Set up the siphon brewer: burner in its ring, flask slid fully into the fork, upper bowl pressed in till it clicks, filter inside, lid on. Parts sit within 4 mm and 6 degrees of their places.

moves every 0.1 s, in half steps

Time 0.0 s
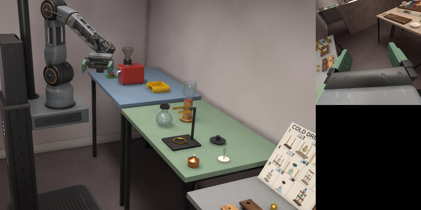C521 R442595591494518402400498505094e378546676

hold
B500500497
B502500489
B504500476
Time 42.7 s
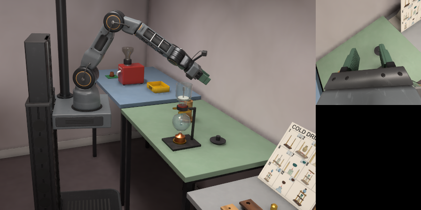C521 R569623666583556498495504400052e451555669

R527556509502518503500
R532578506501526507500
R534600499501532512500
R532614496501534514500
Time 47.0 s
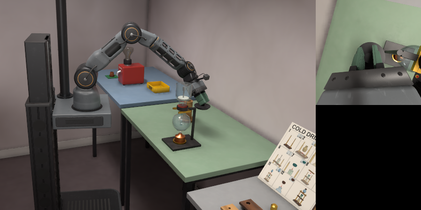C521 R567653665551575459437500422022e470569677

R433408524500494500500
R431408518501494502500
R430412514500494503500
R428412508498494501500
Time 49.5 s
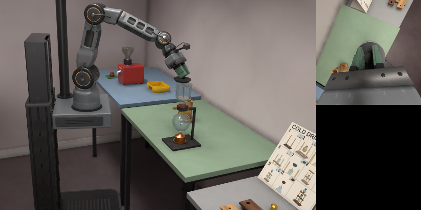C521 R538612644556576466448499414022e429547670

R515512491
R506514495
R502516499
R500518500
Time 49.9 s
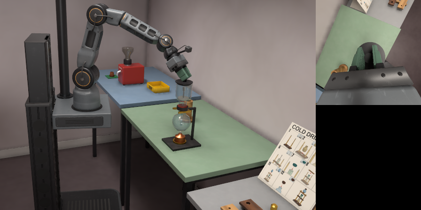C521 R540615643556575466448499414022e432548669

R501516502
R500510500
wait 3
R500500500500500500512
hold
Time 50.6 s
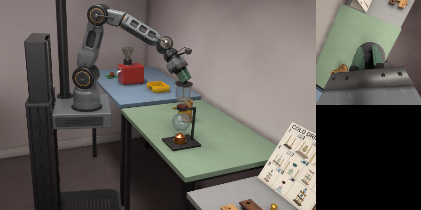C521 R540617643556575466448500414022e433548669

hold
hold
hold
hold
R498498501
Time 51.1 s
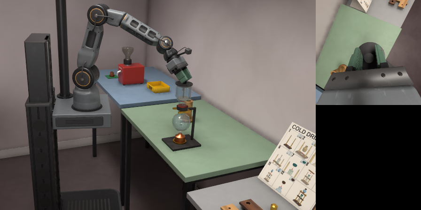C521 R540617643556575466448500414034e433548669

R492486506
R481474512500500500540
R463462521500500500540
R446460532500500500540
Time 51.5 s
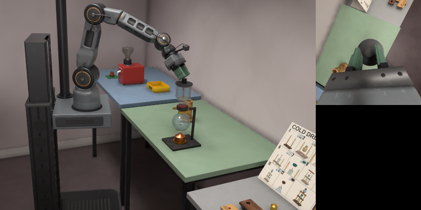C521 R536612646556575466448500414034e427547670

R432470543500500500540
R424482546500500500540
R426490545501500502540
R433492541501500502540
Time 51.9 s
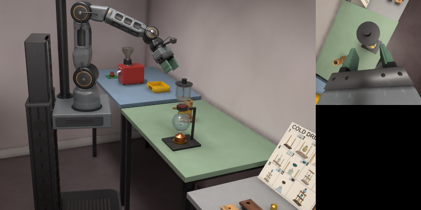C521 R521607655556575466448500414060e411546671

R450496531501500502534
R468498520
R485500509
hold
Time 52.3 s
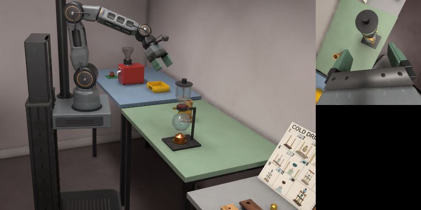C521 R513606659556575466448500414094e403547670

R500500500
hold
hold
hold
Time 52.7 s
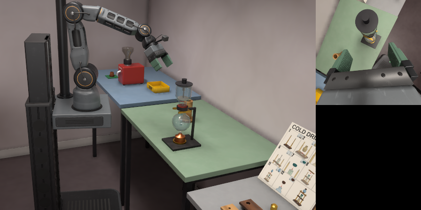C521 R513606659556576466448500414094e403547670

hold
hold
hold
hold
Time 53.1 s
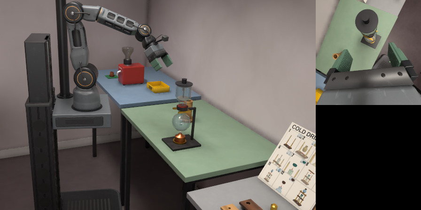C521 R513606659556576466448500414094e403547670

done
